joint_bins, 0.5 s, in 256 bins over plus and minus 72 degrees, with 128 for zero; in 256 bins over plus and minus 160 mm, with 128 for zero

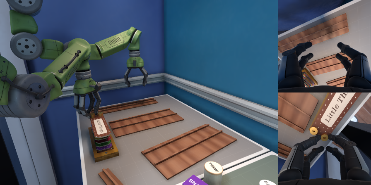R joints -62 -31 64 76 124 142 -31, 242 99 95, 0 0 -100, -80 -60 0, 17, tips 18 -16 148, 18 17 147, -18 10 145, -18 -9 145. L joints 12 -10 75 41 129 136 -83, 515 288 139, 0 0 -100, 94 -35 0, 67, tips 18 42 147, 18 -42 146, -18 -42 147, -18 42 147. Torso joints 755. Base. Camera 241 -589 386, 30 90 -31, 94 -33 -5

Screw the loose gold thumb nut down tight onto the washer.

127 116 140 124 134 119 68 47 128 125 127 128 129 127 128 133 128 128 122 128 128 128 128 128 128 128 128 137 128 128 128 128 128 128 128 128 128 128 128 128 128 128 128 128
